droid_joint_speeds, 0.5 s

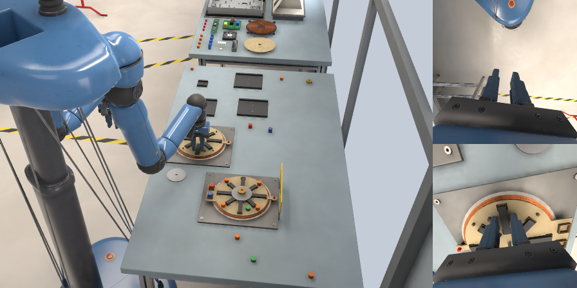R joints -17 8 97 0 -105 -23, 464 -102 900, 0 0 -100, -63 78 0, 25. L joints 16 -18 122 0 -103 15, 310 281 891, 0 0 -100, -52 86 0, 25. Torso joints 770. Base. Camera -521 -1199 2174, 54 54 -65, 71 -71 0

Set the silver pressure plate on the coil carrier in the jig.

[-0.03, -0.37, 0.54, 0.00, -0.16, 0.14, 0.16, 0.00, 0.00, 0.00, 0.00, 0.00, 0.00, 0.74, 0.000, 0.000, 0.000, 0.000]
